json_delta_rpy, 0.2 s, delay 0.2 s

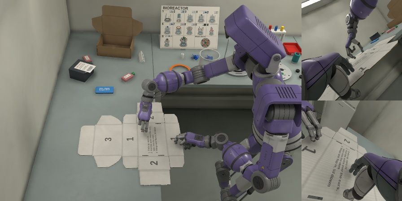R 555 -112 837, 1 -5 -100, 25 97 -5, 50, tips 15 14 124, 24 79 125, 7 79 125, -10 40 66. L 370 -2 811, 54 -16 -83, -79 24 -56, 50, tips 15 -14 124, 24 -80 125, 6 -79 125, -10 -40 66. Base. Camera 624 1122 2137, -5 -74 -67, -100 3 4

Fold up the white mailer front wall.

{"right": {"position": {"x": 1.0, "y": 2.0, "z": -11.7}, "rotation": {"roll": 0.1, "pitch": -0.1, "yaw": 0.5}}}
